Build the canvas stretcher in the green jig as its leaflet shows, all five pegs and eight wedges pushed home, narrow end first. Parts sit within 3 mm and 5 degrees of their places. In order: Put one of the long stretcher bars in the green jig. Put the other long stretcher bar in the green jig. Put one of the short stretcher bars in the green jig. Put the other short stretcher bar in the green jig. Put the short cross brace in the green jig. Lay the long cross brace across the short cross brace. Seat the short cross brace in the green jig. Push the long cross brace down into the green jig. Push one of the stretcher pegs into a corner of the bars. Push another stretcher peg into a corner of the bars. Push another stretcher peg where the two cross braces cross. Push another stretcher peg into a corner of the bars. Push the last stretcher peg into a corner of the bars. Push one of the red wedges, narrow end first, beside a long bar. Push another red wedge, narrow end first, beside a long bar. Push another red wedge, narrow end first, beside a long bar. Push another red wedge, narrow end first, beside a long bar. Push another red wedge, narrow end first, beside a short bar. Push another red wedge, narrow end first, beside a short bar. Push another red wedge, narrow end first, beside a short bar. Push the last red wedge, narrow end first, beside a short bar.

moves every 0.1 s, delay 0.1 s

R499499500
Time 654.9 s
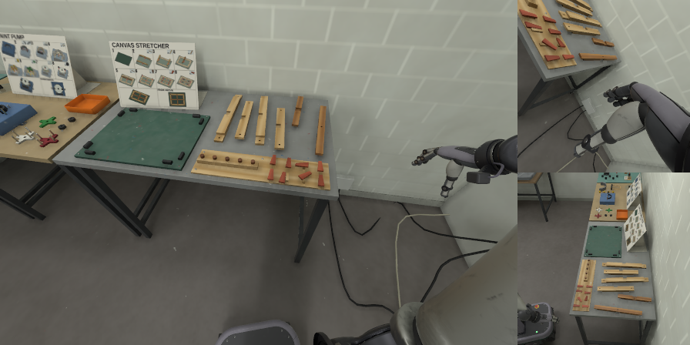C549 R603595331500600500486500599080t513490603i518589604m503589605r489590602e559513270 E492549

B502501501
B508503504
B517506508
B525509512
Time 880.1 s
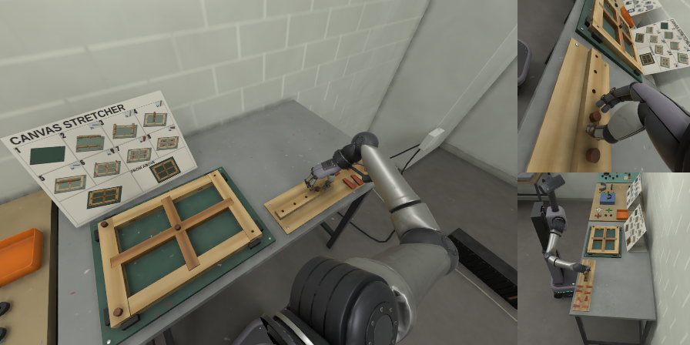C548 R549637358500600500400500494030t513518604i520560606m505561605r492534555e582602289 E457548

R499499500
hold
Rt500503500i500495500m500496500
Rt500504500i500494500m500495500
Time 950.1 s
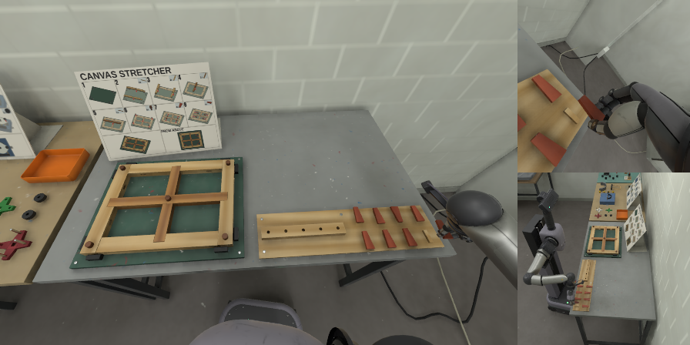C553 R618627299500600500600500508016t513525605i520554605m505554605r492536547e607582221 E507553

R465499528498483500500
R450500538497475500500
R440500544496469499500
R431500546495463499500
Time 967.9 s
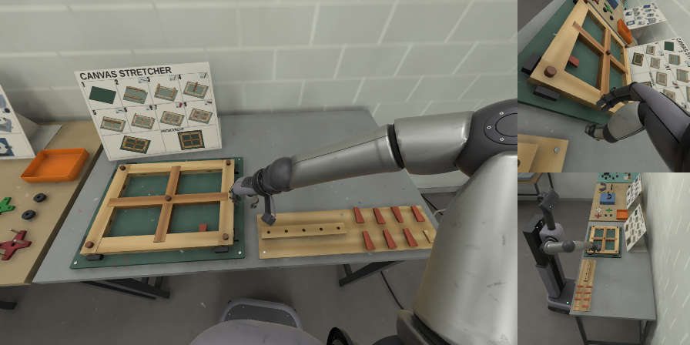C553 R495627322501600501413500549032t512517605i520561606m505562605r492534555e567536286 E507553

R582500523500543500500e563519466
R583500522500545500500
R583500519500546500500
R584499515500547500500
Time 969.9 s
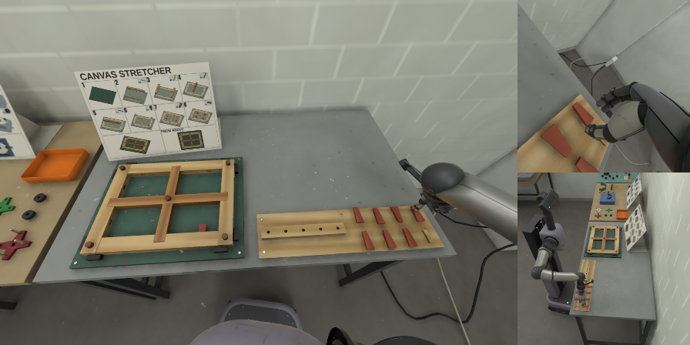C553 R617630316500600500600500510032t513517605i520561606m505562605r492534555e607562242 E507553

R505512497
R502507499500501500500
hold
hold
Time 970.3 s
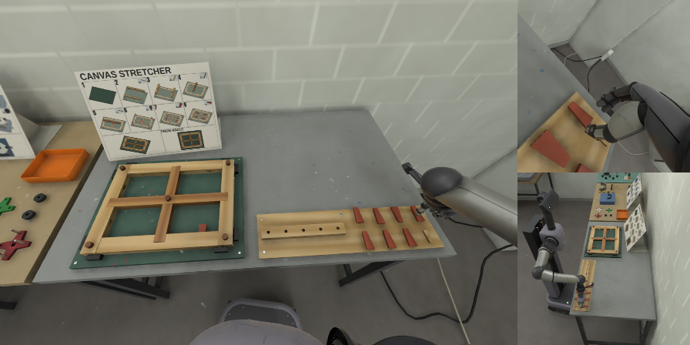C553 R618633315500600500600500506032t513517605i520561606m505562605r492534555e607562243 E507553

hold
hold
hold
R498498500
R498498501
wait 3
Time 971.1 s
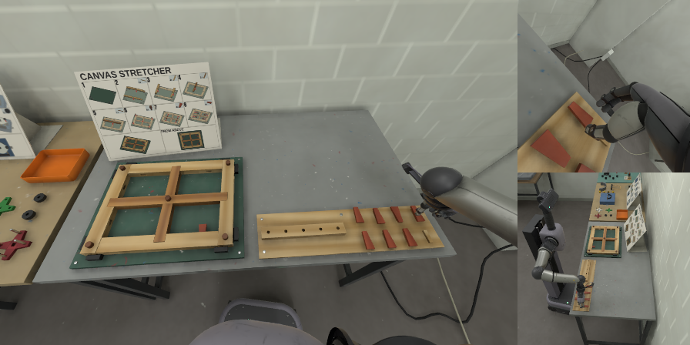C553 R618633315500600500600500506032t513517605i520561606m505562605r492534555e607562244 E507553

hold
R499508498
R499517497
R499522498
R499522499
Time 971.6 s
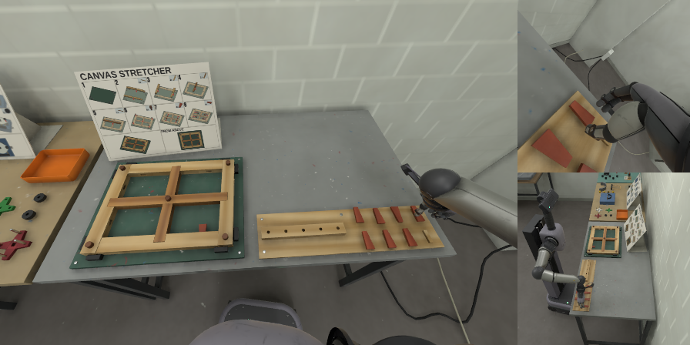C553 R618635315500600500600500506032t513517605i520561606m505562605r492534555e607562244 E507553

R499515500
hold
hold
hold
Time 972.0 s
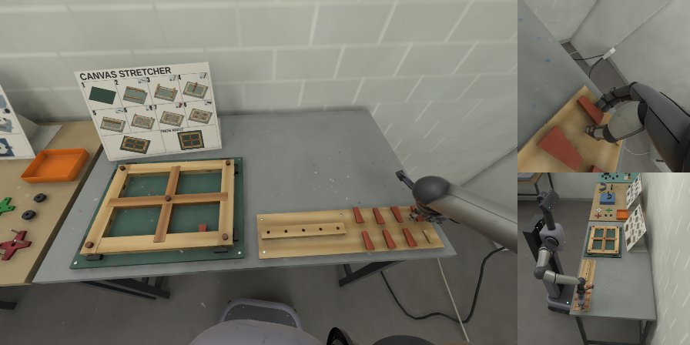C553 R618641315500600500600500507032t513517605i520561606m505562605r492534555e606562247 E507553

hold
Rt500505500i500495500m500496501
Rt500506500i500494500
Ri500494500m500495500
Rt500505500i500494500m500494500
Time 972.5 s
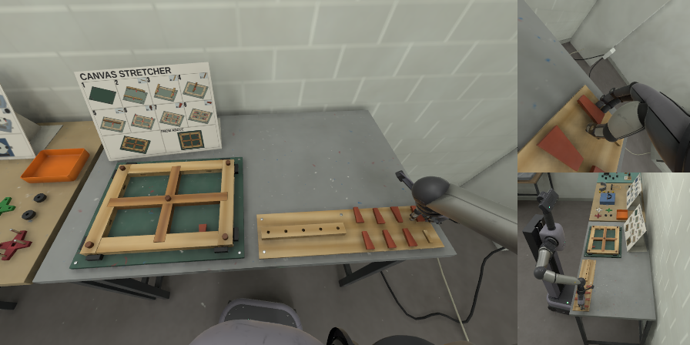C553 R618641315500600500600500507024t513521605i520557606m505558606r492534555e606562247 E507553

Rt500505500i500494500m500494500
Rt500505500i500494500m500494500
Rt500504499i500498499m500498499
Rt501508497i499497498m500497498r500500499
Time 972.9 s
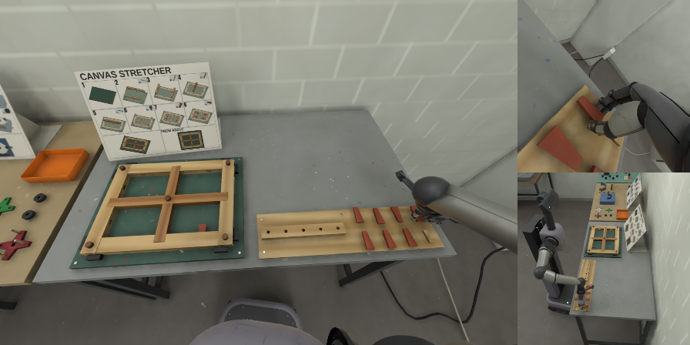C553 R618641315500600500600500506017t513523605i520553606m505554606r492534555e606562247 E507553

Rt501511496i499496498r500500497
Rt501510497m500496498
Rt501510498i500494499m500495498
Rr500500498
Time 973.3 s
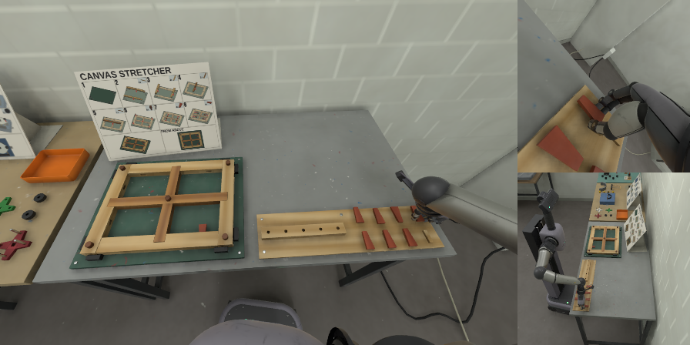C553 R618641315500600500600500506016t513525604i520553605m506554606r492534553e606562247 E507553

hold
hold
Rr500500498
R499498499
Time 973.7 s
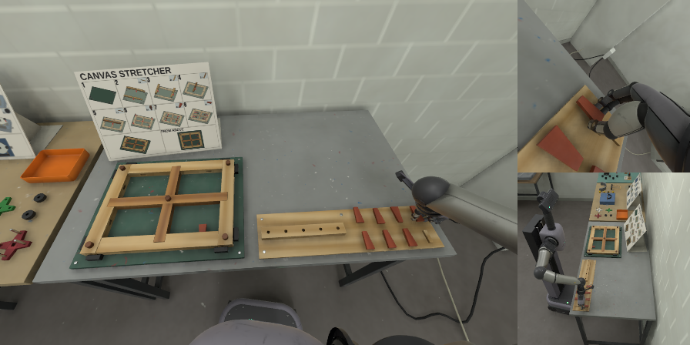C553 R618641315500600500600500506016t513524605i521552606m506554605r492534551e606562247 E507553

R499494499
R499488499r500501498
R499478500
R499470500
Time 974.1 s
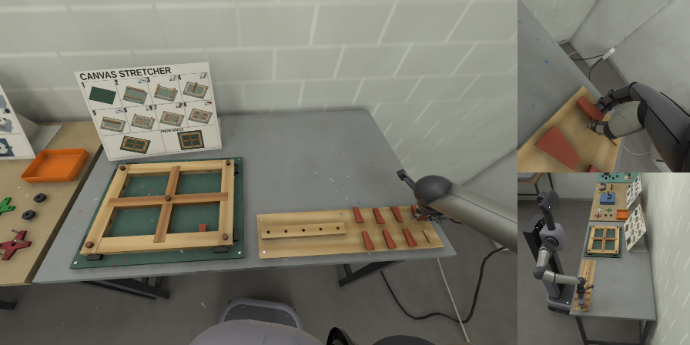C553 R618639315500600500600500506016t513524605i521552606m506554605r492535549e606562246 E507553

R499467500
R499470500r500501499
R499479500
R499488500
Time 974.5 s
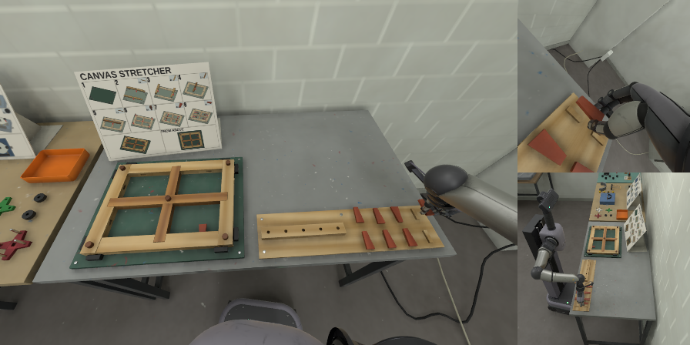C553 R618628315500600500600500507016t513524605i521552606m506554605r492536547e607562242 E507553

hold
hold
hold
hold
B500503503
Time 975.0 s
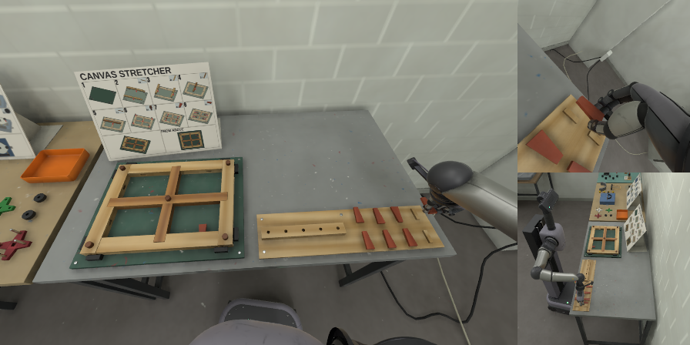C553 R618627315500600500600500507016t513524605i521552606m506554605r492536547e607562241 E507553

B498512510
B496525521
B494538532
B492548541
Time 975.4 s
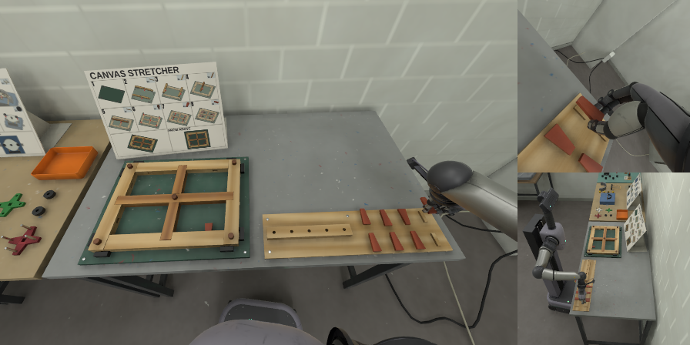C553 R617628315499600500600501507016t513524605i521552606m506554605r492536547e602562243 E507553

R497498500500501499500 B490555548
B489560552
B489561552
B490559550
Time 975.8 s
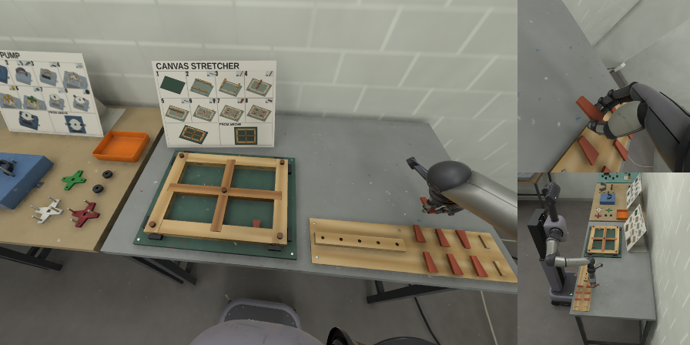C553 R618627315500600500600500506016t513524605i521552606m506554605r492536547e603562243 E507553

B491554547
Rt502510497i498494498 B492546541
B494536532
B496524521
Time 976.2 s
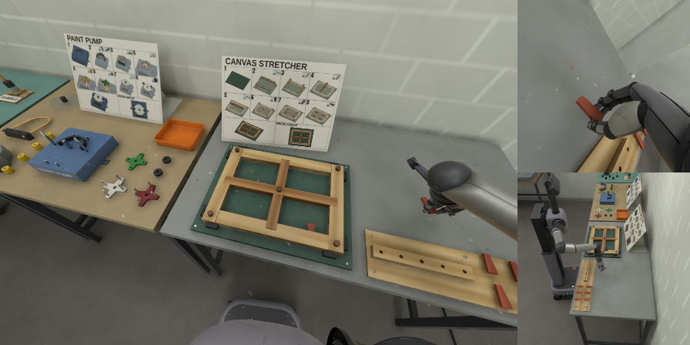C553 R619627315500600500600500506016t513524605i520552606m506554605r492536547e606562242 E507553

B498511510
hold
hold
hold
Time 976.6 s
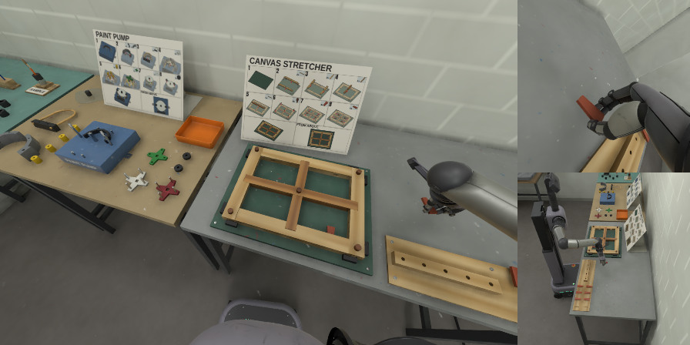C553 R618627315500600500600500506016t513524605i520552606m506554605r492536547e607562241 E507553

hold
hold
hold
hold
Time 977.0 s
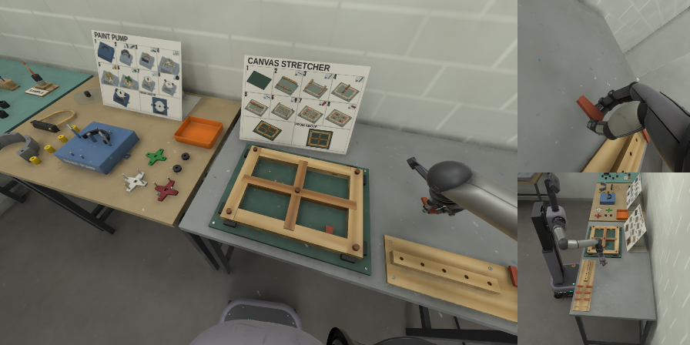C553 R618627315500600500600500506016t513524605i520552606m506554605r492536547e607562241 E507553

R493499502500495500500
R483499505499489500500
R467499511497478499500
R452499516496468498500
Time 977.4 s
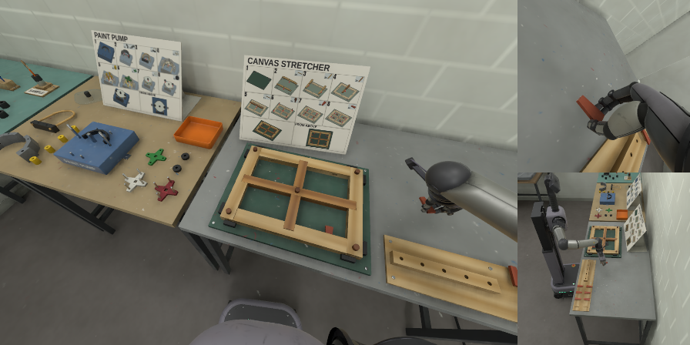C553 R615627316500600499599500512016t513524605i520552606m506554605r492536547e607561242 E507553

R436500521495458498500
R425500524495451497500
R419500525494447496500e489479528
R415500525495445496500
